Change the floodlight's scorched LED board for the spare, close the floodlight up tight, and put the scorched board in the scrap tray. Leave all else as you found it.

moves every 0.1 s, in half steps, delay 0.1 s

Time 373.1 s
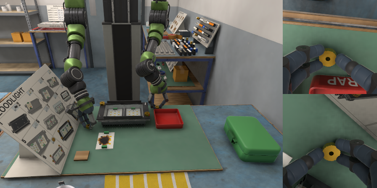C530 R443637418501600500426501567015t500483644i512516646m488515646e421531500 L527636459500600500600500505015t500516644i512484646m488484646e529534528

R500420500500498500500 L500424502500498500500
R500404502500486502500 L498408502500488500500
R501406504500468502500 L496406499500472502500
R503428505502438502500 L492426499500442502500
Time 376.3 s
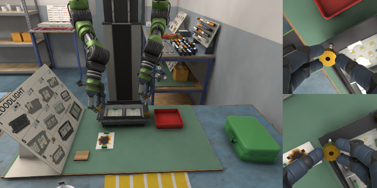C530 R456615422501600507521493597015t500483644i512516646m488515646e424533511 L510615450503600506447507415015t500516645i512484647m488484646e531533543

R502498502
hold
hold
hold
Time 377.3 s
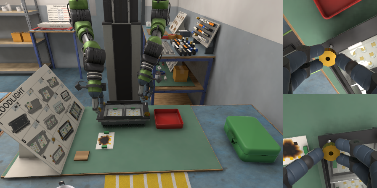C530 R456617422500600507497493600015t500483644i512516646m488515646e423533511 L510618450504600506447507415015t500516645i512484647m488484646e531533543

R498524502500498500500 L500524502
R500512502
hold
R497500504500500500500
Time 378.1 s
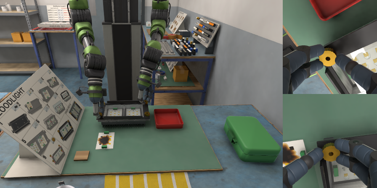C530 R456623422500600507497493600015t500483644i512515646m488515646e424533509 L510623450504600505446507416015t500516645i512484646m488484646e531533541

R495498505498598502500 L503498507498596502500
R497498508497620504500 L503498507497620504500
R497498506497636506500 L503498505499636506500
R497498506495644505500 L501498504499644506500m500510496
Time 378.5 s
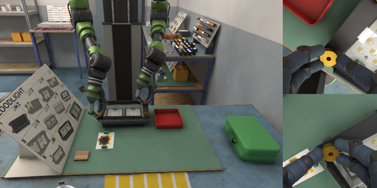C530 R456623423503600506546493589015t500483644i512514646m488515646e427532506 L510623451505600502413506452015t500517645i512485646m488486646e529533538

R497498506497646508500 L502498502501646506500
R497498506499646508500 L502498502503646507500
R497498504501644506500 L502498502505648505500
R497498504501644504500 L502498502504648503500
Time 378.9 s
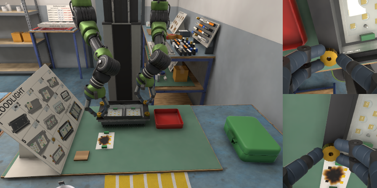C530 R456623423503600500598497521015t500483644i512514645m488515646e434528494 L510623451502600498407503536015t500517645i512485646m488486646e528534526

R497498504501646504500 L502500502504648501500
R497498504504646503500 L502498502504646501500
R497498504502646500500 L502498502502646498500
R497498504502646500500 L502498502502646498500
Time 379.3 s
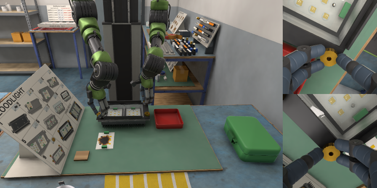C530 R456623423501600499578499438015t500483644i512515646m488515646e438521479 L510623451499600499469501595015t500517645i512485646m488486646e527533514

R497498504502646500500 L500498502500646498500
R497498504500646500500 L500498502502646498500
R497498504500646500500 L500498502500646498500
R497498504500646500500 L500498502500646498500
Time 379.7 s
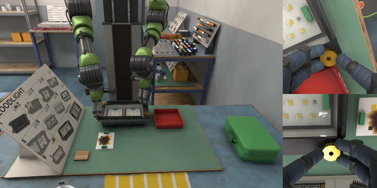C530 R456623423500600499502499400015t500483644i512515646m488515646e434519475 L511623451499600500554501584015t500517645i512485646m488486646e524533513

R498498502500646498500 L500498502500646498500
R498498502498646498500 L500498502500646498500
R497498504498646500500 L500498502500646498500
R497498504498646500500 L500498502498646500500
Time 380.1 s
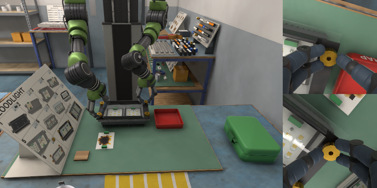C530 R456623423499600500424500435015t500483645i512515646m488515646e426526486 L511623451499600501599500511015t500517645i512485646m488486646e526534522

R495500503498648500500t500513495m500490497 L500500502498644500500
R495500503496648499500 L499498504498644500500
R497500504496642499500 L499498504498640500500
R497498504496624499500i500492497 L499498504498622502500
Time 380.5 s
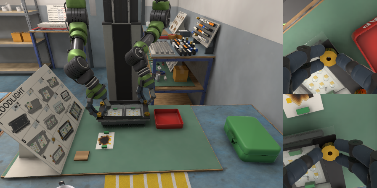C530 R456623423499600502402499518015t500482645i512514645m488514646e423532502 L510623450500600501571501430015t500517645i512485646m488485646e532534535

R495498503496606501500 L499500504498604502500
R494500499496590501500i500491497m500495498 L499500504498588502500
R496500497496562501500 L502498502498562502500
R496500499496532501500 L502498502
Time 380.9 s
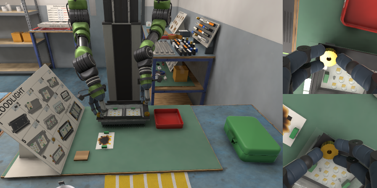C530 R456623423500600502435499576014t500482645i512514645m488511645e422533512 L510623450501600500510500401015t500517645i512485646m488485646e534533543

Rt500515494
hold
hold
R496494499498500502500t500512495i500493497m500496498 L501494504t500488495i500510496m500508497
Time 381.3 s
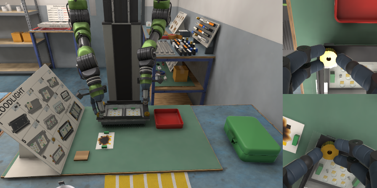C530 R456623423501600501447499585014t500482645i512515646m488512645e422533513 L510623450501600499496499400015t500517645i512485646m488485646e533532544

R496490501498498502500t500505498i500497499m500498499 L501490504502496500500t500495499i500504499m500503499
R496482501498484502500t500499500i500501500m500501500 L501484504502484500500t500501500i500499500m500499500
R496476501498466502500t500498500i500502500m500502500 L501476504502464500500t500502500i500498500m500498500
R498476500498436502500t500498500i500503500m500503500 L499476504500436502500t500503500i500497500m500498500
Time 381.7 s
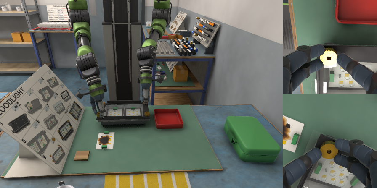C530 R456622423500600502443499582017t500479645i512516646m488513645e421533513 L510622450501600500501500400018t500518646i512484646m488483647e534532544

R500482500498412500500i500503500m500503500 L499486504500412500500t500504500i500495500m500496500
R500490498498392500500i500504501m500506501 L500492500500392500500
R501494496498376498500m500506501 L500496498500376500500i500497500m500497500
R500498498498366498500m500505501 L500498498498364500500
